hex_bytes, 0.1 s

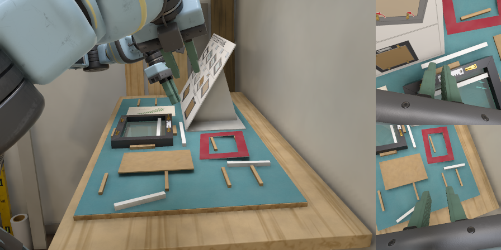R -7 104 589, 25 82 52, 96 -26 -5, 26. L -44 274 986, 40 90 -19, -45 1 -89, 11. Base. Camera 384, -1 34 94, 100 2 0

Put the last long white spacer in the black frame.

800800800800800800C3487186582574081894BD6D800800800
